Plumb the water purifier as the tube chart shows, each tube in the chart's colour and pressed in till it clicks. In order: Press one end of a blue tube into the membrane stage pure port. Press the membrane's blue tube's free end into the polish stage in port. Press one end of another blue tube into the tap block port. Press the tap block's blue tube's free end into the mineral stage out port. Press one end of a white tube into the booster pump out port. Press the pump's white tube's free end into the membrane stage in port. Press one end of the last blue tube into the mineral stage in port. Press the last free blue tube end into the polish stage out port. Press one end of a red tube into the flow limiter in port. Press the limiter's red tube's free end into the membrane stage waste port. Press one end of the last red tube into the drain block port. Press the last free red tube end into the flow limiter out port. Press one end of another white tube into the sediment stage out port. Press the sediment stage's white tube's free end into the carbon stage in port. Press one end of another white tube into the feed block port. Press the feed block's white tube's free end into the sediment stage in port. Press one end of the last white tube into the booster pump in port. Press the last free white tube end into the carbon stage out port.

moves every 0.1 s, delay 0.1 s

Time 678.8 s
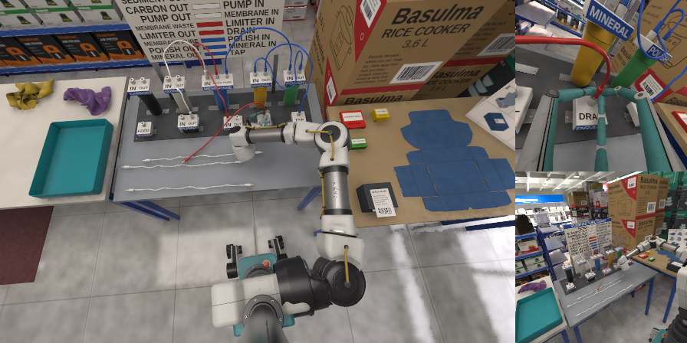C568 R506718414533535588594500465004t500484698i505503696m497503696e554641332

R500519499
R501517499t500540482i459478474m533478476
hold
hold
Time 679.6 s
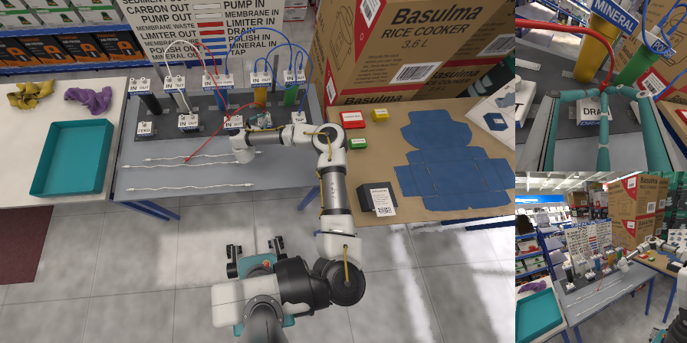C568 R505721414532535588594500466006t500490696i510505698m505505694e553644333

R504506502t500515496i478488490m507490495
R504502502t500508499i487493494m499495499
R504498502t500497502i499500499m489501503
Rt500492503i505503501m484504505
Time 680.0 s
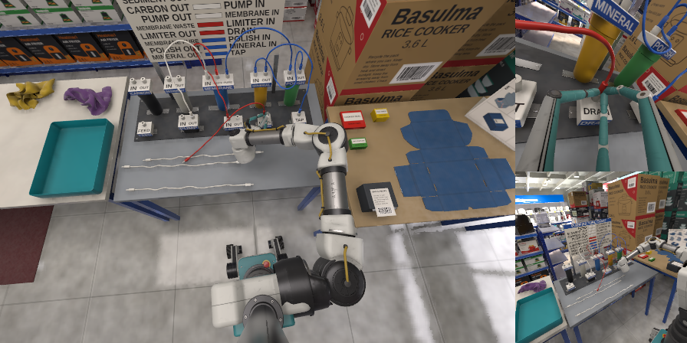C568 R506721414532535588594500466004t500491696i509506698m500505695e554644332

Rt500491503i508503502m485505505
Rt500493503i508502502m484505505
R500493501i503501501m486502503
R498479500502501500500t500500501i499500500m486502503
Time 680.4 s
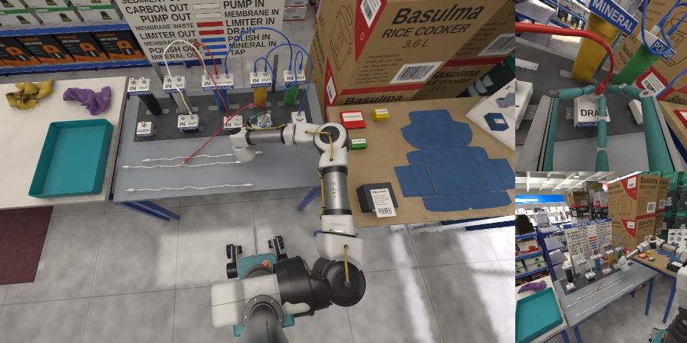C568 R506721414533536587594499465021t500480700i516509700m491508698e554643331

R496471500504501500500t500502500m487502503
R496474498t500503499m495501501
R497485498t500502499m504499499
Rm507499498
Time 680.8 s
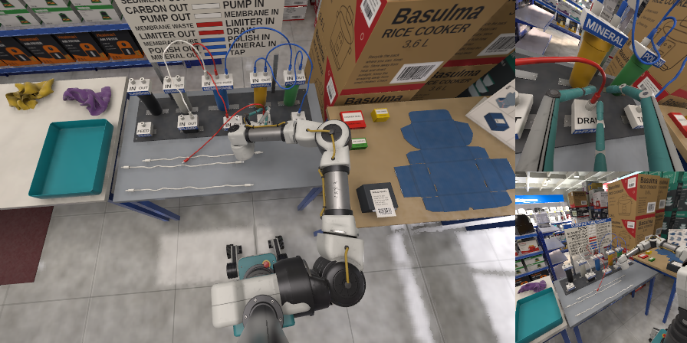C568 R505713414533533588594500465026t500482700i515509700m478510701e554639331

hold
hold
Rt500505500i496497500m504498500
Rt500506500m504498500
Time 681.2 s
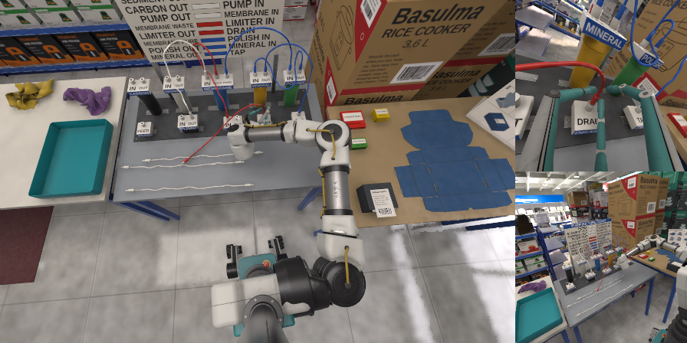C568 R505713414533533588593500464022t500483700i515509700m485509699e554639331

Rt500506500i496497500m504498500
Rt500506500i495497500m504497500
Rt500506500i495498500m500499500
Rt500507499i495498500
